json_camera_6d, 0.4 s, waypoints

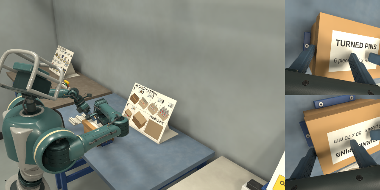R -254 196 1639, -8 68 73, -65 -60 48, 70. L -338 157 1732, 50 81 31, 49 3 -87, 70. Base. Camera 958, 1 -92 -40
{"right": {"position": [-0.254, 0.196, 1.639], "rotation": [-0.759, 0.433, -0.487, -0.646, -0.595, 0.477], "gripper": 0.070}, "left": {"position": [-0.338, 0.157, 1.732], "rotation": [0.713, -0.588, 0.381, 0.488, 0.026, -0.873], "gripper": 0.070}, "base": [0.000, 0.000, 0.000]}

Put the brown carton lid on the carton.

{"right": {"position": [-0.255, 0.205, 1.643], "rotation": [-0.755, 0.429, -0.496, -0.648, -0.604, 0.464], "gripper": 0.070}, "left": {"position": [-0.337, 0.166, 1.735], "rotation": [0.713, -0.589, 0.381, 0.483, 0.019, -0.875], "gripper": 0.069}, "base": [0.000, 0.000, 0.000]}
